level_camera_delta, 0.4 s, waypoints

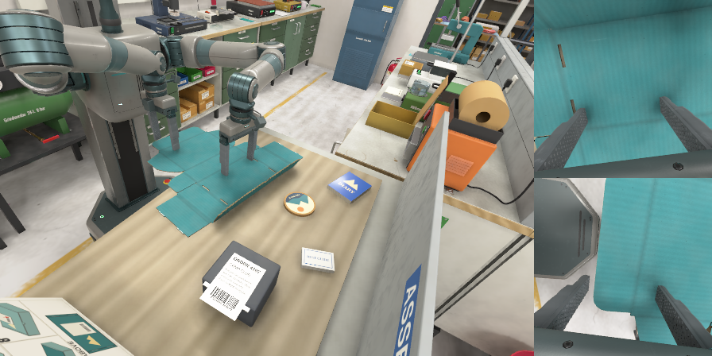R -287 561 820, 9 99 -8, 76 -12 -64, 100. L -29 558 727, 0 100 0, -64 0 -77, 109. Base. Camera 584, 8 64 76, 99 -12 0

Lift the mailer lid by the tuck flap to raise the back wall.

R504505496500500500500 L501525499500498500501 B500500500
